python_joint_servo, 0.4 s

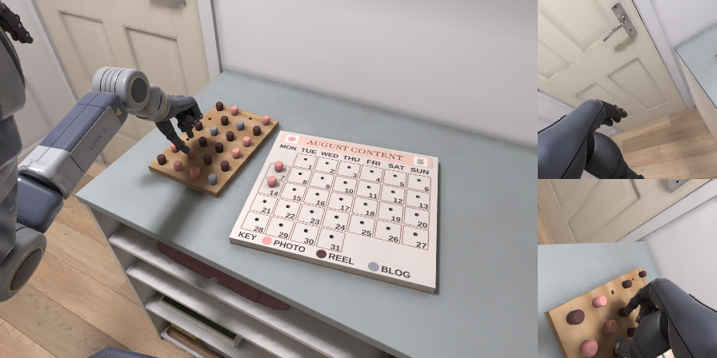R joints -72 26 75 92 -30 -57 -21, 517 -145 823, 6 -29 -96, 98 18 1, 21, tips 15 22 124, 15 72 125, 6 43 74, -10 40 66, -21 39 59. L joints 4 32 -2 108 2 -103 -1, 514 208 1006, 0 0 -100, -100 0 0, 96, tips 15 12 123, 21 -106 124, 4 -106 125, -13 -107 122, -28 -104 102. Torso joints 618. Base. Camera -80 -486 1353, 69 18 -70, 23 -97 -3
right.servo_j([-1.257, 0.455, 1.317, 1.599, -0.518, -0.998, -0.359])
right.gripper.move(0.021)
right.move_thumb(0.015, 0.022, 0.124)
right.move_index(0.015, 0.072, 0.125)
right.move_middle(0.006, 0.043, 0.074)
right.move_ring(-0.010, 0.040, 0.066)
right.move_little(-0.021, 0.039, 0.059)
left.servo_j([0.066, 0.551, -0.032, 1.888, 0.038, -1.792, -0.012])
left.gripper.move(0.096)
left.move_thumb(0.015, 0.012, 0.123)
left.move_index(0.021, -0.106, 0.124)
left.move_middle(0.004, -0.106, 0.125)
left.move_ring(-0.013, -0.107, 0.122)
left.move_little(-0.028, -0.104, 0.102)
torso.move(0.618)
base.move(0.000, 0.000, 0.000)

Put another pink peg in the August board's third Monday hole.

right.servo_j([-1.274, 0.412, 1.334, 1.531, -0.506, -0.924, -0.310])
right.gripper.move(0.011)
right.move_thumb(0.015, 0.028, 0.125)
right.move_index(0.015, 0.064, 0.125)
right.move_middle(0.006, 0.044, 0.074)
right.move_little(-0.021, 0.039, 0.060)
